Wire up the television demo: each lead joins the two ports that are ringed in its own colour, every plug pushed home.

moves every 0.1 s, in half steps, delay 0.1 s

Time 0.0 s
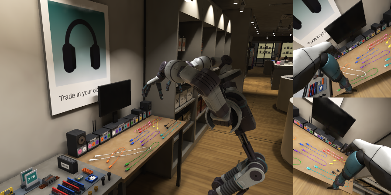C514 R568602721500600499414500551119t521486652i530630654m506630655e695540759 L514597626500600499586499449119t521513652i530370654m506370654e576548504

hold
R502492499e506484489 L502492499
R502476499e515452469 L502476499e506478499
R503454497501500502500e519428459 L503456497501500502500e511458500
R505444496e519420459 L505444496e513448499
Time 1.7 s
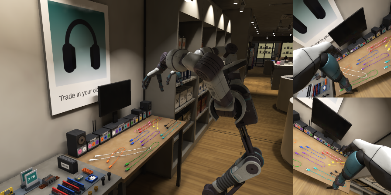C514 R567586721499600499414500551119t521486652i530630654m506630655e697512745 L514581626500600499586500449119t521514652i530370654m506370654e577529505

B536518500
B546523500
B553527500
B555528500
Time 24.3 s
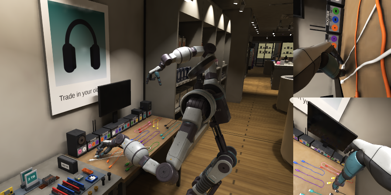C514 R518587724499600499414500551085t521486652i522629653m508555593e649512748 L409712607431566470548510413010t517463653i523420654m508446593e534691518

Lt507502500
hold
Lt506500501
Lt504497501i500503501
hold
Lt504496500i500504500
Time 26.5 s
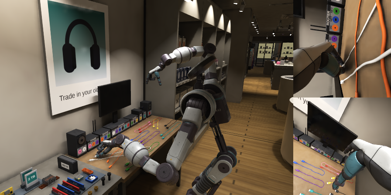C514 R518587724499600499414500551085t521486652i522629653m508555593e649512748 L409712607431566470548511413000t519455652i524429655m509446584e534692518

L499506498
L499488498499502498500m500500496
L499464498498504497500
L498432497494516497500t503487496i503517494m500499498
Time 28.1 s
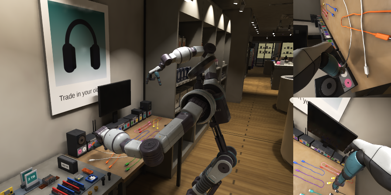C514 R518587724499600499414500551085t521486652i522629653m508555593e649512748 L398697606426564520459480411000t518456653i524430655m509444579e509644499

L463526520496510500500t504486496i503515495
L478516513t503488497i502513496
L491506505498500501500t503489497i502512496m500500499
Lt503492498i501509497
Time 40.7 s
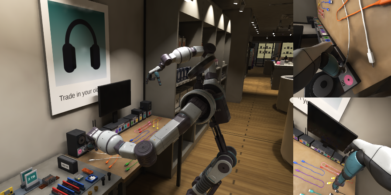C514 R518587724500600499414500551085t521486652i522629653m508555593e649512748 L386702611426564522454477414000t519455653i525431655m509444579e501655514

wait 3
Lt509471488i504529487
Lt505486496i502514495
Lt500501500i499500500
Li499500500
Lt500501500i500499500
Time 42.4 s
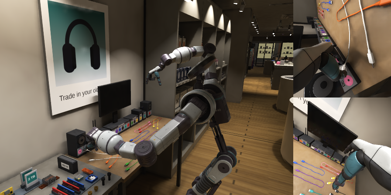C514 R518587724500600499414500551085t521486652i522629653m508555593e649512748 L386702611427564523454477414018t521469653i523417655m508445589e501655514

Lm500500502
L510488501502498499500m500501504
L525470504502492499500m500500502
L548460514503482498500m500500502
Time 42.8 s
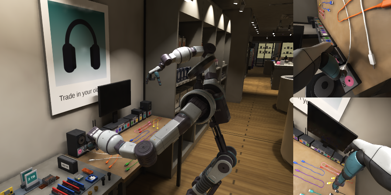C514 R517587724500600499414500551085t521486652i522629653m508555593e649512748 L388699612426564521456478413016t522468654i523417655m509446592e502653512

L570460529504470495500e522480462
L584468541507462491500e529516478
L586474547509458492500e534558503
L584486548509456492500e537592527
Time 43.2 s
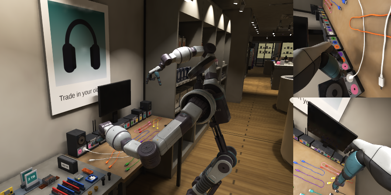C514 R518587724499600499414500551085t521486652i522629653m508555593e649512748 L402692618426567507475482405016t522468654i523417655m509445593e506652507

L584490553510450494500e533602545
L589492557510446494500e529600562
L592492562511446496500e526600580
L593494564511446496500
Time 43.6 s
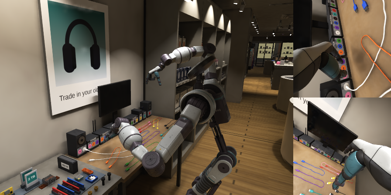C514 R518587724499600499414500551085t521486652i522629653m508555593e649512748 L424690631431571484514491401016t522467654i523417655m509445593e515677519

L594500565511444496500
L591500565512444497500
L594504565513446499500
L594504565512446500500
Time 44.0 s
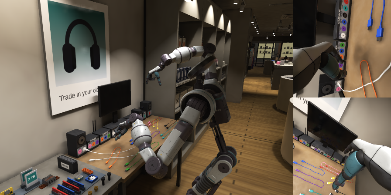C514 R518587724500600499414500551085t521486652i522629653m508555593e649512748 L444690643442574466551500414016t522467654i523417655m509445593e521697544

L594506565510446501500
L592506566510446501500
L585508562508452502500
L571510554505460501500e546536614
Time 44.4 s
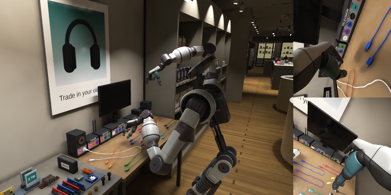C514 R518587724500600499414500551085t521486652i522629653m508555593e649512748 L462690655455577455577508437016t522467654i523417655m509445593e527707566

L554516540503470501500e557534594
L540518528501478502500e548524567
L522514515498488501500
hold
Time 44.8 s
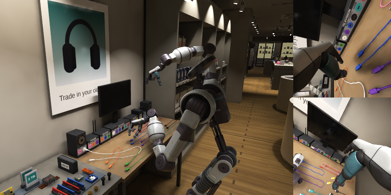C514 R518587724500600499414500551085t521486652i522629653m508555593e649512748 L473693662463578449588511454016t522467654i523417655m509445593e538714585

L499502503
hold
hold
hold
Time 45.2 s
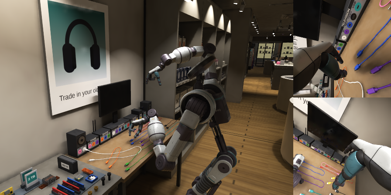C514 R518587724500600499414500551085t521486652i522629653m508555593e649512748 L473694662464577448588511454016t522467654i523417655m509445593e538714586

hold
hold
L500516504495502503500t500499500
L501532509488502507500i500501500
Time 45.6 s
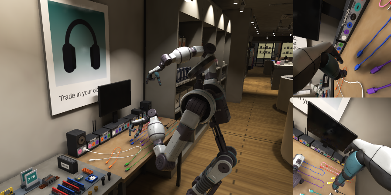C514 R518587724499600499414500551085t521486652i522629653m508555593e649512748 L473695662463576447588511454016t522467654i523417655m509445593e538714586

L503546512483502510500
L503550512481502511500e522508494
L503552510485502506500e542516501
L503548505492502502500e538516498
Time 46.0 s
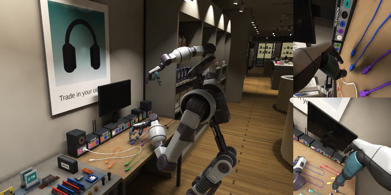C514 R518587724500600499414500551085t521486652i522629653m508555593e649512748 L473705664458567439587510451015t522467654i523417655m509445593e543716585

L501540502
L500534500
L498524501
L500518500
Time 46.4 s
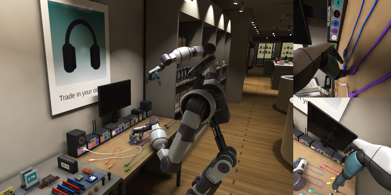C514 R518587724499600499414500551085t521486652i522629653m508555593e649512748 L473711664457565438586510451015t520466653i523417655m509445593e546717584

hold
Lt505501500
L496508498t507502500
L496508498501500502500
Lt509502501
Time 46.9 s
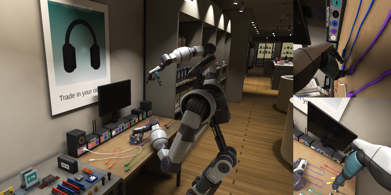C514 R518587724499600499414500551085t521486652i522629653m508555593e649512748 L474712665457565438586510451014t517466652i523417655m509445593e547717584

Lt510502501
hold
Lt508501501i500501500
Lt505497501i500505500
hold
Li500505500
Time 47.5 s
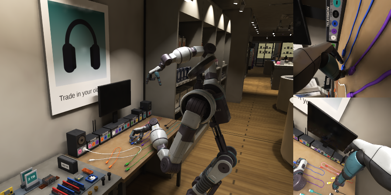C514 R518587724499600499414500551085t521486652i522629653m508555593e649512748 L474712665457565438586510451014t517466652i523418655m509445593e547717584

Lt505495501i501505500
Li501505500
Lt505494500i501505500
Lt505492500i501506500
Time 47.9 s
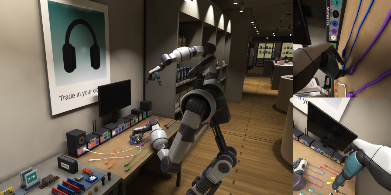C514 R518587724499600499414500551085t521486652i522629653m508555593e649512748 L474712665457565438586511451008t516463654i524424655m509445593e547717584

Lt505492500i501506500
Li501507500
Lt505495499i501506498
Lt505490497i502512496m500501497
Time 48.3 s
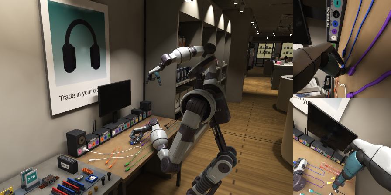C514 R518587724499600499414500551085t521486652i522629653m508555593e649512748 L474712665456565438586511451003t517459654i524426656m509445593e547717583

Lt506483494i503517493m500501496
Lt505483494i503519493
Lt505482495i503520493m500500496
Lt505483495m500500496
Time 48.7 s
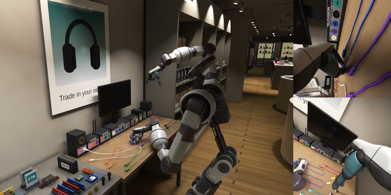C514 R518587724499600499414500551085t521486652i522629653m508555593e649512748 L473712665456565438586512451000t518457653i524427656m509446590e547717583

Lm500500496
Lm500500496
hold
Lm500500496
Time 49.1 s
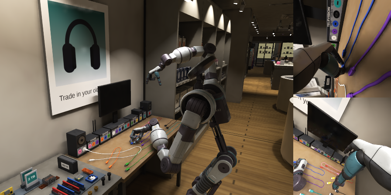C514 R518587724499600499414500551085t521486652i522629653m508555593e649512748 L473712665456565438586512451000t518457653i524427656m509446584e547717583

hold
L498494497m500500496
L497472495499504498500
L489444493499514498500t504484495i503519493m500499498
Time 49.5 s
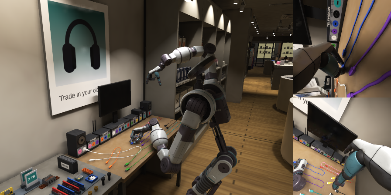C514 R518587724500600499414500551085t521486652i522629653m508555593e649512748 L473711665456565438586511450000t518457653i524428656m509446580e547717583

L479428492500528500500t504489497i503514495m500498499e458482469
L468434489500540500500i502513496e451478440
L462452487500548500500t504487496i503514495e452474419
L460468487500550500500t504484496i502516495e457470402
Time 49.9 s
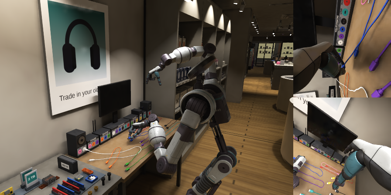C514 R518587724499600499414500551085t521486652i522629653m508555593e649512748 L466697663441565452569510429002t518458653i525428655m509444579e537713572

L457478486500552500500t504483495i503518494e457462391
L457486486503552501500t504481495e459454383
L458492488503554501500i503518493
L458496488500554500500t504482495
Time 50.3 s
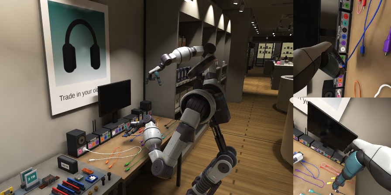C514 R518587724499600499414500551085t521486652i522629653m508555593e649512748 L458693662429565474543511410001t518458653i525429656m509444579e530707555

L455498487500554500500
L453502488502554499500
L452504489502554499500
L448508491502554499500
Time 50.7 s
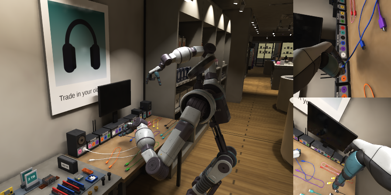C514 R518587724499600499414500551085t521486652i522629653m508555593e649512748 L448693660424565502506510401001t517458653i526429655m509444579e520690531

L444510496502554499500
L445512497501546497500
L449512500501536497500
L454514501501532497500
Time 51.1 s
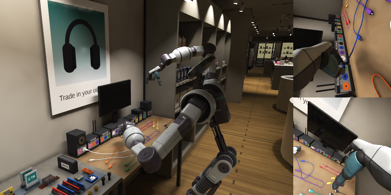C514 R518587724500600499414500551085t521486652i522629653m508555593e649512748 L436695660430565530469510405001t517458653i526429655m509444579e504662516

L452516505502530499500t506482495
L443522510502526499500
L444526515502520499500t506483495i501516494
L458524515500512500500t506485496i501514495
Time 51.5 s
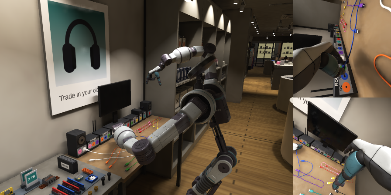C514 R518587724499600500414500551085t521486652i522629653m508555593e649512748 L427699662436565541454511412001t518458653i526429655m509444579e498654517

L475518512500506500500t505490497i500509497m500500499
L488506507t505491498i501509498
hold
Lt503490497
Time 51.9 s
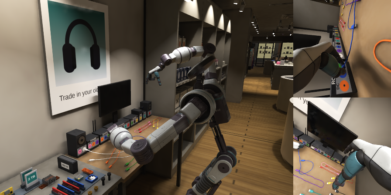C514 R518587724500600499414500551085t521486652i522629653m508555593e649512748 L422702664438565544450511414003t520459654i524428656m509444578e496657523

hold
hold
hold
L500502500t501490498m500500501
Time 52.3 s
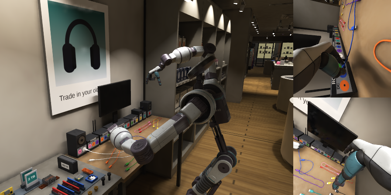C514 R518587724500600499414500551085t521486652i522629653m508555593e649512748 L422702664438565544450511414003t520459653i524428656m509444578e496657523

hold
hold
hold
hold
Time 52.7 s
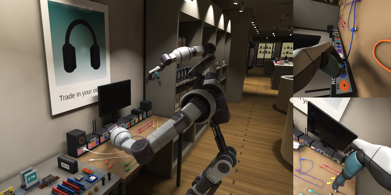C514 R518587724500600499414500551085t521486652i522629653m508555593e649512748 L422702664438565544450511414003t519459654i524428656m509444579e496657523

hold
hold
L499500498t501489497i502512496
L495500496
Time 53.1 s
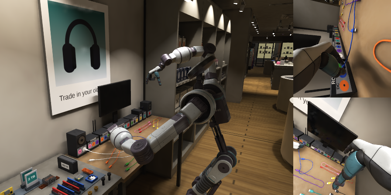C514 R518587724500600499414500551085t521486652i522629653m508555593e649512748 L422702664438565544450511414003t519459654i524428656m509444579e496657523

L491502493500498500500
L491502493
L491502493498498501500
L494500497
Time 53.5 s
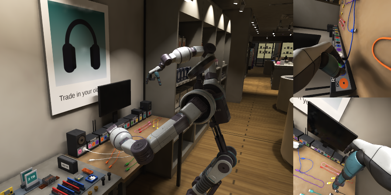C514 R518587724500600499414500551085t521486652i522629653m508555593e649512748 L420702663438565543451511413002t518459653i525428656m509444579e496657523

hold
L498500501
L496500500
hold
